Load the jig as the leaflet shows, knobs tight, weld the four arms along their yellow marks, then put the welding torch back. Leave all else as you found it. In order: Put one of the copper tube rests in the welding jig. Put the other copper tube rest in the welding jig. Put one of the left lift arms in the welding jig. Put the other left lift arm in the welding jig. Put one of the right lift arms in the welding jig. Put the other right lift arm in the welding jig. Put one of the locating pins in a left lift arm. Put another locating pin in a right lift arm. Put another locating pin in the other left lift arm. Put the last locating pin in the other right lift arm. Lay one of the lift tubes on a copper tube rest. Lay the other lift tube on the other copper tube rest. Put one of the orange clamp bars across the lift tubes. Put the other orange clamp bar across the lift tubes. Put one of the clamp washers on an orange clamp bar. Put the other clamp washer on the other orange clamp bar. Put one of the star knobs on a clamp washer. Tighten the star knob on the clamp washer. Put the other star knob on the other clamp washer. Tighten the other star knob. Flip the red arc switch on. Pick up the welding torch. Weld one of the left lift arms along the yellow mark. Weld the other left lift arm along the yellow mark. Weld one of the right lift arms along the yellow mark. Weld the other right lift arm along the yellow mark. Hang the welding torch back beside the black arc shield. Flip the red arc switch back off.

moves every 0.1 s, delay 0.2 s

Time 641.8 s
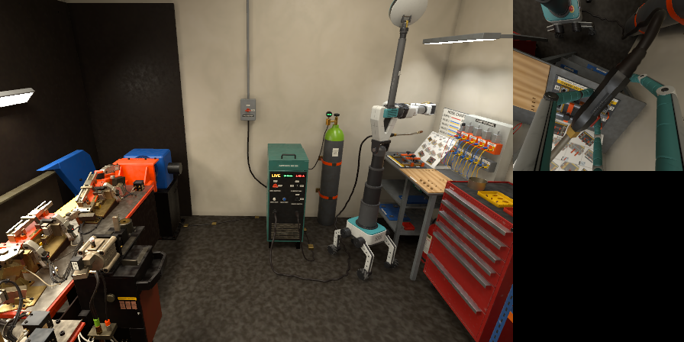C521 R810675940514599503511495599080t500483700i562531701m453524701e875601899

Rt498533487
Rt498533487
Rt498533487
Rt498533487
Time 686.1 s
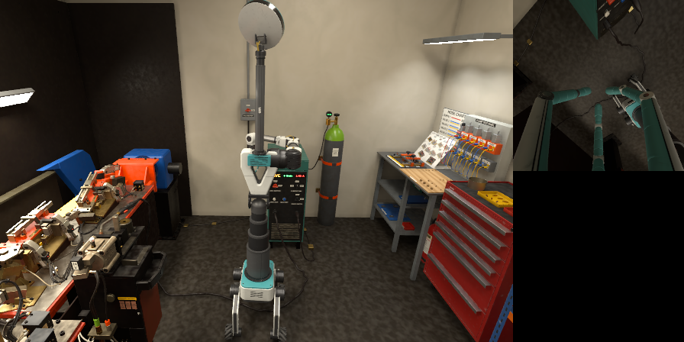C521 R490721814499600499536500407034t500476699i520512700m480511700e565646766

R498501499500501501500
R496505500500502503500
R493510502501505505500
R490516505501508508500
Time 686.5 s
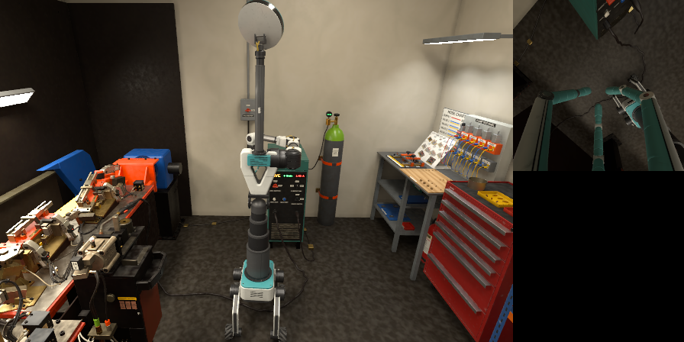C521 R490721814499600499535500406034t500476699i520512700m480511700e566647766

R486522507502511511500e507517498
R482528509501515514500e509521497
R479532511501518517500e512525495
R478536513501522520500e515532493
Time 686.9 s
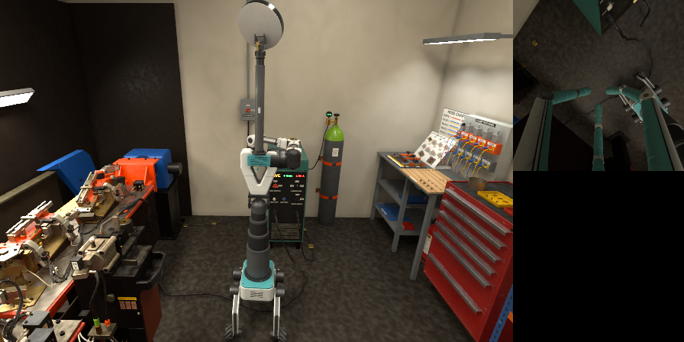C521 R486726816490599501527504404034t500476699i520512700m480511700e568651765

R478538515501525523500e517535492
R478539517500528525500e518540489
R480540518499531527500e520543486
R483540520498535529500e522546483
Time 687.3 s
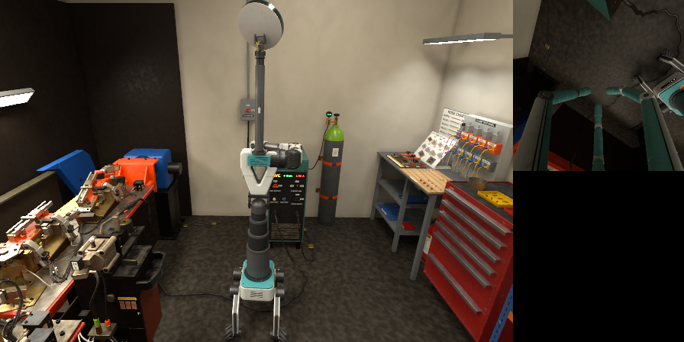C521 R478738821470595506502507400034t500476699i520512700m480511700e573661763

R489540522497537530500e523547480
R496539523496540532500e524548476
R505538523496541533500e524548473
R514538523495543534500e525548469
